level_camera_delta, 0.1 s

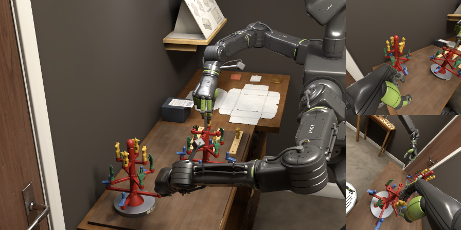R 109 695 1513, -2 100 -2, -39 -2 -92, 17, tips 15 29 124, 24 60 125, 7 62 124, -10 42 57, -22 41 52. L 1 761 1153, 35 79 50, 82 0 -57, 23, tips 15 -20 125, 15 -73 125, 7 -43 74, -10 -41 66, -22 -39 60. Base. Camera 926, -1 42 91, 100 3 0

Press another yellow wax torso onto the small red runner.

R500498500500500500503t500500500i500504500m500502500r500499506l501499505 L500500500500500500501t500500500i501501500m500499500r500500500l501500499 B500500500
